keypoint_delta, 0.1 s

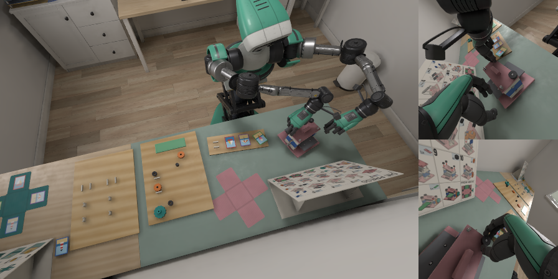R 392 899 472, 0 100 0, -82 0 -57, 19, tips 15 30 124, 23 64 125, 6 63 125, -10 43 56, -22 42 51. L 567 873 470, 1 100 0, 94 -1 34, 34, tips 16 -22 124, 24 -71 125, 6 -72 125, -10 -41 67, -21 -39 60. Base. Camera 1021, -3 90 43, 100 4 0

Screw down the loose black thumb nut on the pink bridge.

R500499499504500502495500498t500498500i500501500m500500500r500499500l501499500 L499500500496500498505499501t500500500i500500500r500500500l500500500 B500500500
